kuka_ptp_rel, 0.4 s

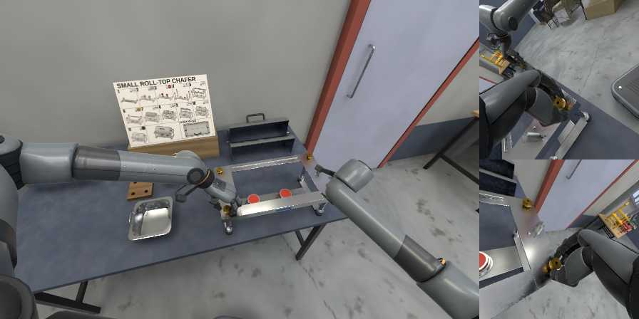R joints 17 46 -34 103 12 -78 75, 590 -301 191, 1 1 -100, 84 -54 0, 21, tips 17 27 123, 25 66 124, 6 63 124, -14 43 57. L joints 68 67 -91 116 103 -34 -45, 460 98 189, 2 1 -100, 5 100 1, 26, tips 16 -26 124, 25 -69 125, 6 -69 124, -14 -43 57. Torso joints 802. Base. Camera 130 9 778, 70 8 -71, 12 -99 0

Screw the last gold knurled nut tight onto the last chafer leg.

R: PTP_REL {A1 -1.63, A2 4.84, A3 0.16, A4 1.89, A5 5.74, A6 9.97, A7 -10.97}
R: GRIP(22.1)
R: SET_thumb({thumb_x 0.0, thumb_y -1.3, thumb_z 0.1})
R: SET_index({index_x 0.1, index_y 1.7, index_z 0.1})
R: SET_middle({middle_x 0.0, middle_y 1.7, middle_z 0.7})
L: PTP_REL {A1 -3.67, A2 2.81, A3 -0.76, A4 5.46, A5 -20.26, A6 6.58, A7 26.37}
L: GRIP(25.3)
SET_torso({t1 1.1})
